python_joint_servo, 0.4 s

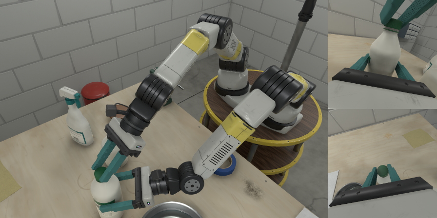R joints -25 48 -10 57 -24 37 32, 889 49 225, 70 0 -71, 0 -100 1, 36. L joints 6 53 4 86 130 42 -160, 894 46 109, 84 -52 -17, -52 -85 0, 82. Camera 989 445 791, -46 -58 -67, -79 62 1
right.servo_j([-0.441, 0.843, -0.166, 0.989, -0.425, 0.651, 0.557])
right.gripper.move(0.036)
left.servo_j([0.101, 0.927, 0.075, 1.507, 2.272, 0.739, -2.790])
left.gripper.move(0.082)

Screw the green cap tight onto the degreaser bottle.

right.servo_j([-0.516, 0.904, -0.271, 0.899, -0.444, 0.755, 0.738])
right.gripper.move(0.028)
left.servo_j([0.099, 0.925, 0.074, 1.506, 2.271, 0.730, -2.787])
left.gripper.move(0.072)
